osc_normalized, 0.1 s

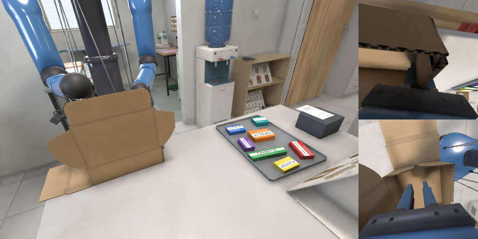R 451 -81 866, 0 0 -100, -100 2 0, 26. L 473 119 810, 50 7 -86, 2 100 9, 16. Base. Camera 990 6 1234, -80 32 -51, 40 91 -5

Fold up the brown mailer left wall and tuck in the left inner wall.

[0.000, 0.000, 0.000, 0.000, 0.000, 0.000, 0.46, 0.000, 0.002, 0.000, -0.040, 0.003, -0.005, 0.82, 0.000, 0.000, 0.000]
